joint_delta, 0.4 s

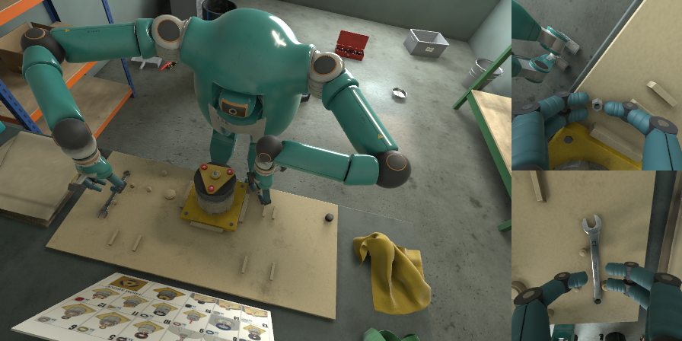R joints 78 81 -62 111 -92 82 -41, 459 -302 54, 0 1 -100, 1 -100 -1, 22, tips 0 -20 130, 12 19 131, -12 19 131. L joints 87 60 -78 137 -106 83 133, 320 133 14, 0 1 -100, 81 59 1, 19, tips 0 18 129, 12 -18 130, -12 -18 131. Torso joints 429. Base. Camera 774 139 766, -59 -4 -81, -23 97 12

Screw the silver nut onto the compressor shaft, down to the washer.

R500500500500500500500501t500499500i500500500m500500500 L498502500499500497497491t500496500i500505500m500505500 B500500500
